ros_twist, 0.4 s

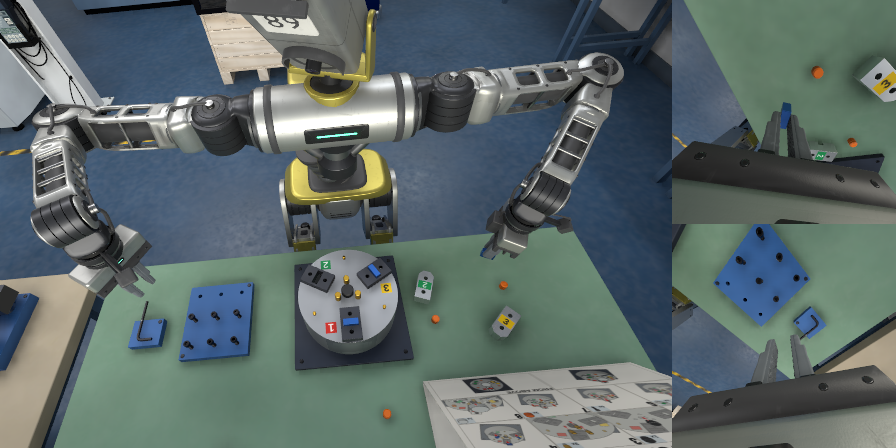R 289 -401 182, 0 0 -100, 86 -52 0, 20. L 235 324 78, -7 -13 -99, 89 -46 0, 11. Base. Camera 610 -21 757, -59 0 -81, 9 99 -6

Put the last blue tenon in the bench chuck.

right_twist: {linear: {x: 0.000, y: 0.000, z: 0.000}, angular: {x: 0.00, y: 0.00, z: 0.00}}
right_gripper: {position: 0.020}
left_twist: {linear: {x: 0.088, y: -0.204, z: 0.101}, angular: {x: 0.00, y: 0.00, z: 0.82}}
left_gripper: {position: 0.000}
cmd_vel: {linear: {x: 0.000, y: 0.000}, angular: {z: 0.000}}
